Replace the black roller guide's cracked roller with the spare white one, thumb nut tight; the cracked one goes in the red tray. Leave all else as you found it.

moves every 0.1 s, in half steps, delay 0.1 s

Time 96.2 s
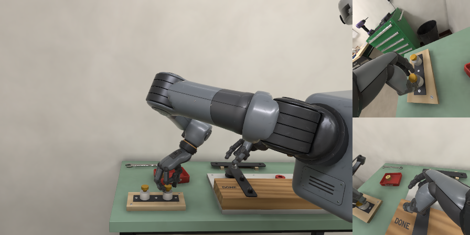C513 R555598524435573480485513598027t517517623i526576625m506544575r487540567e680575511 L497617500500600500584500554030t517477623i526430624m506430624r487460567e496525440

L497502500501402499500
L497502497500396497500
L499500499500396497500
L499500499501396499500
L497500497500396500500
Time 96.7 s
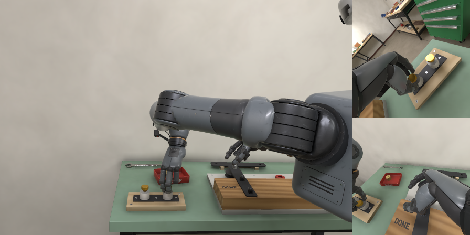C513 R555598524435573480485513598027t517517623i526576625m506544575r487540567e680575511 L497618500501600500508500600030t517477623i526430624m506430624r487460567e500537446

L497500497499396499500
L499500496501396499500
L499500496501396499500
L499498499501396499500e463508432
L499498499501396499500
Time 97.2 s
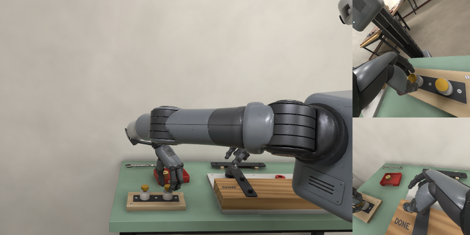C513 R555598524435573480485513598027t517517623i526576625m506544575r487540567e680575511 L497618499500600500420500560030t517477623i526430624m506430624r487460567e495545438

L500498497501396499500
L503500497503396500500
L503498497503394500500
L503498497504394499500
L504498499504396499500t500498500i500501500m500502500
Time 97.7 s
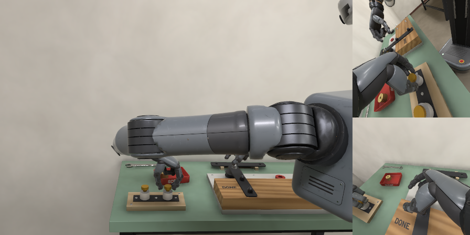C513 R555598524435573480485513598027t517517623i526576625m506544575r487540567e680575511 L497618499499600499406499465030t517477623i526430624m506430624r487460567e486545413

L503498500503402500500t500496500i500503500m500504500
L503500500503408500500
L506500500504426499500t500497500i500499500m500504500
L504498501501450499500t500497500i500498500m500504500
L503498500500486500500m500504500
